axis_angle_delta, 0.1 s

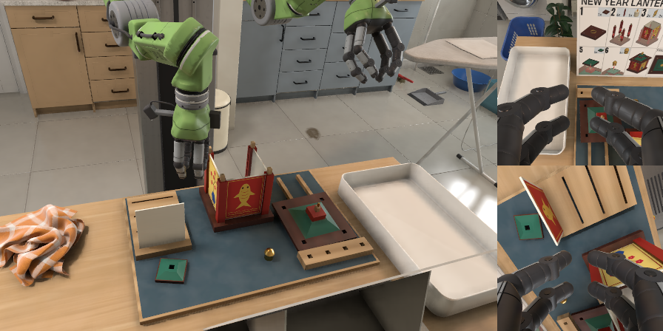R 569 -91 198, 0 1 -100, -92 39 0, 15, tips 18 -16 147, 18 15 146, -18 16 146, -18 -15 146. L 591 281 391, 65 0 -76, -1 -100 0, 22, tips 18 18 146, 18 -19 146, -18 -19 146, -18 19 146. Base. Camera 1200 -235 679, -75 31 -59, 33 94 8

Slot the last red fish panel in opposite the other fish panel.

right position: 1.6 -4.4 -0.8; rotation: -0.03 -0.02 1.00 15.0; gripper: 1.5; index: 0.0 0.0 0.0; middle: 0.0 0.0 0.0; ring: 0.0 0.1 0.0
left position: 0.0 0.0 0.0; rotation: 0.95 0.20 0.23 0.1; thumb: 0.0 0.0 0.0; index: 0.0 0.0 0.0; middle: 0.0 0.0 0.0; ring: 0.0 0.0 0.0
base: 0.0 0.0 0.0
